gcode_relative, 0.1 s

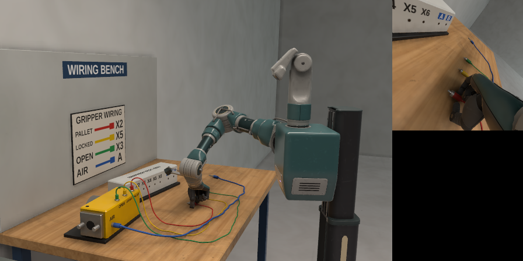R 394 -294 -5, 0 0 -100, -27 -96 0, 8, tips 17 30 106, 18 63 107, 7 43 74, -10 40 65, -21 39 59. Base. Camera 321 1263 575, 5 -99 -16, -100 -5 1

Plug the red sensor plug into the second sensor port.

G91 G1 X-0.1 Y0.1 Z1.0 A0.0 B0.0 C0.0 S11.0
